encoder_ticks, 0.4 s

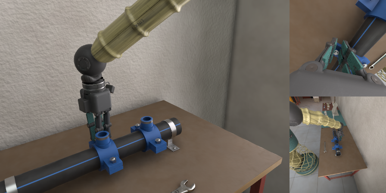R joints 120 7 37 82 135 55 120, 842 5 95, 0 0 -100, -97 -26 0, 16. Torso joints 600. Camera 250 182 453, 80 -46 -37, -51 -86 -4
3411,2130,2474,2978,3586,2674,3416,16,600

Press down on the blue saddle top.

3412,2129,2472,2978,3588,2672,3425,31,600
